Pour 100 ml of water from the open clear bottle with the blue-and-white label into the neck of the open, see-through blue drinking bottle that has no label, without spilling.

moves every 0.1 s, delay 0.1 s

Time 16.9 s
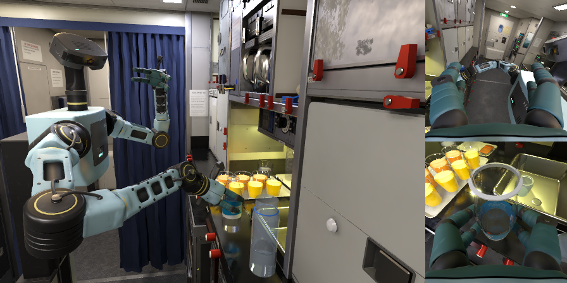C513 R515588439567556549559500420050t519467631i519533631m481533631r481466631e430557352 L439492500507507401403477491112t519566631i519434631m481434631r481566631e429563563

hold
hold
R498499501
hold
hold
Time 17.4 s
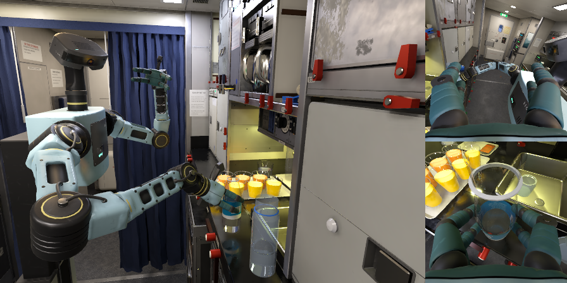C513 R515589441567556549560500420050t519467631i519533631m481533631r481466631e431558353 L439492500507507401403477491112t519566631i519434631m481434631r481566631e429563562

hold
hold
hold
hold
hold
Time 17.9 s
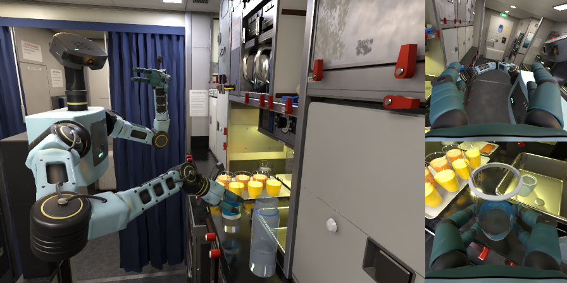C513 R515589441567556549560500420050t519467631i519533631m481533631r481466631e431558353 L439492500507507401403477491112t519566631i519434631m481434631r481566631e429563562

hold
hold
hold
hold
hold
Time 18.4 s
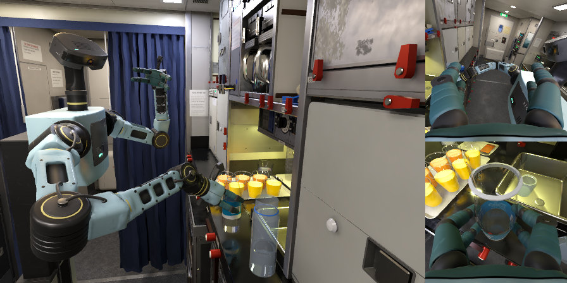C513 R515589441567556549560500420050t519467631i519533631m481533631r481466631e431558353 L439492500507507401403477491112t519566631i519434631m481434631r481566631e429563562

hold
Rt500510498i500485497m500485497r500516497
Rt500503500i500496500m500496500r500505500
Rt500499500i500501500m500501500r500499500
Rt500497500i500503500m500503500r500497500
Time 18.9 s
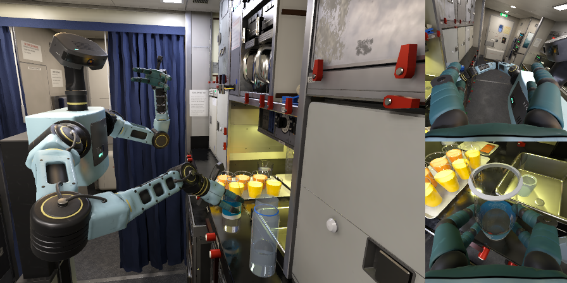C513 R515589441567556549560500420052t519466631i519534631m481535631r481466631e431558353 L439492500507507401403477491112t519566631i519434631m481434631r481566631e429563562

Rt500495500i500505500m500505500r500495500
Rt500491500i500509500m500509500r500491500
R499500500t500493500i500509500m500507500r500493500
Rt500496500i500505500m500504500r500496500
Ri500501500
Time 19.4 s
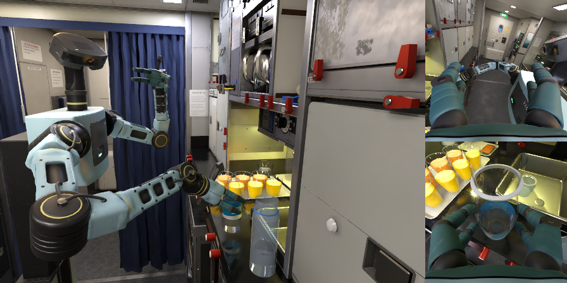C513 R515589441567556549560500420071t519457631i519544631m481543631r481457631e431558353 L439492500507507401403477491112t519566631i519434631m481434631r481566631e429563562

hold
R498499500t500493500i500507500m500507500r500493500
R495497498t500491500i500508500m500509500r500491500
R490493495i500508500
R483487490
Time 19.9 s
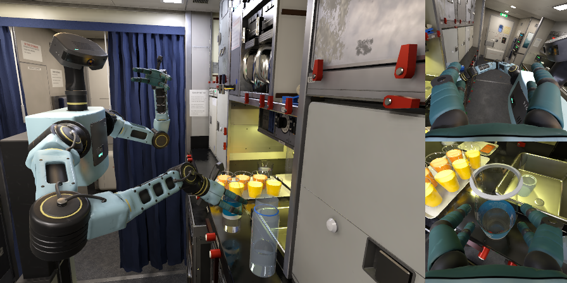C513 R514589440567556549559500420083t519450631i519549631m481549631r481451632e431558353 L439492500507507401403477491112t519566631i519434631m481434631r481566631e429563562

R475480484i500502500
R468475479
R463471476501499500500
R461470475
R463471476
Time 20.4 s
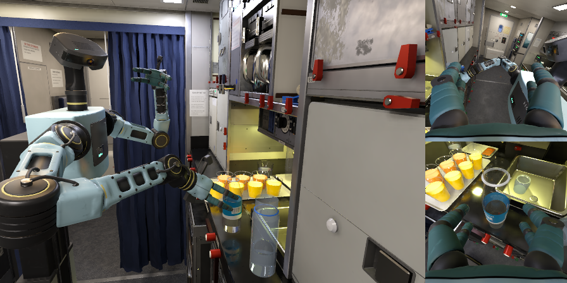C513 R504580433567555549560500420088t519448631i519552631m481552631r481448632e422547346 L439492500507507400403477491112t519566631i519434631m481434631r481566631e429563562

R470476481500500500500
R478482487
R487490493
R493495497
hold
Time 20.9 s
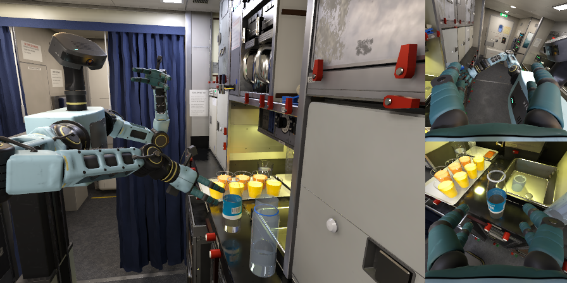C513 R495572426567555550560500420088t519448631i519552631m481552631r481448632e409530341 L439492500507507400403477491112t519566631i519434631m481434631r481566631e429563562

hold
hold
hold
hold
hold
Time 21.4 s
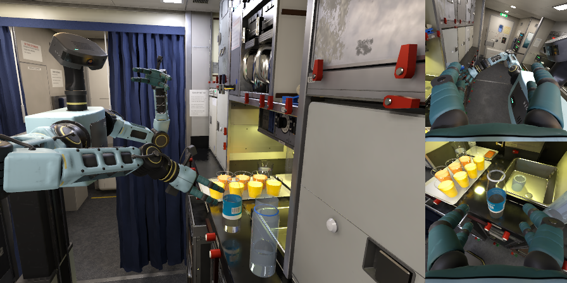C513 R495572426567555550560500420088t519448631i519552631m481552631r481448632e408529341 L439492500507507401403477491112t519566631i519434631m481434631r481566631e429563562

R499500500
R499500499
hold
hold
hold
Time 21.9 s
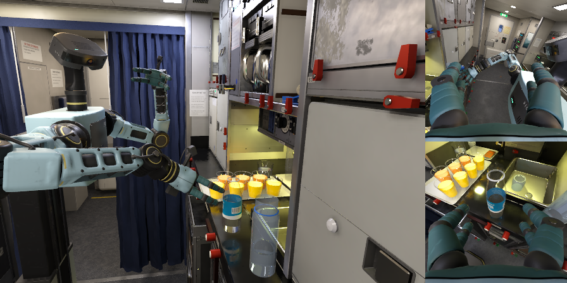C513 R495572426567555550560500420088t519448631i519552631m481552631r481448632e408529341 L439492500507507401403477491112t519566631i519434631m481434631r481566631e429563562

hold
hold
hold
hold
hold
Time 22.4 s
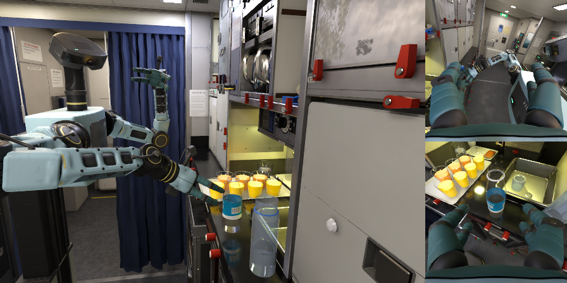C513 R495572425567555550560500420088t519448631i519552631m481552631r481448632e408529341 L439492500507507401403477491112t519566631i519434631m481434631r481566631e429563562

hold
hold
hold
hold
hold
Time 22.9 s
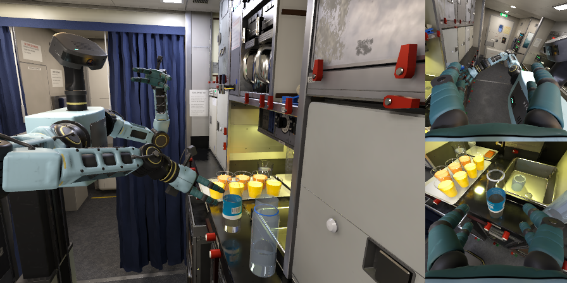C513 R495572425567555550560500420088t519448631i519552631m481552631r481448632e408529341 L439492500507507401403477491112t519566631i519434631m481434631r481566631e429563562

hold
hold
hold
hold
hold
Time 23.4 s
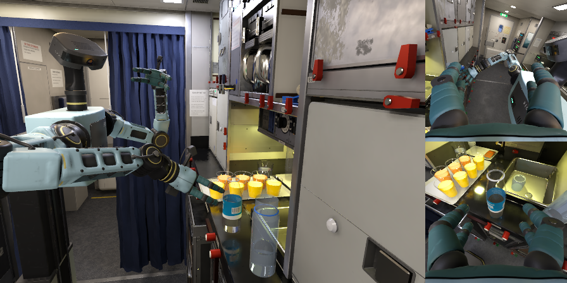C513 R495572425567555550560500420088t519448631i519552631m481552631r481448632e408529341 L439492500507507401403477491112t519566631i519434631m481434631r481566631e429563562

done
